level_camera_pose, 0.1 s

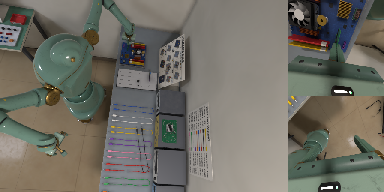R -346 1095 38, 0 100 0, -42 0 -91, 110. L 42 1291 917, 0 100 0, -100 0 7, 1. Base. Camera 1371, 13 94 31, 99 -14 0
R414774260500600500458500409110 L511823479500600500400500507001 B500500500

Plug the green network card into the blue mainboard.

L511824479500600500400500507000
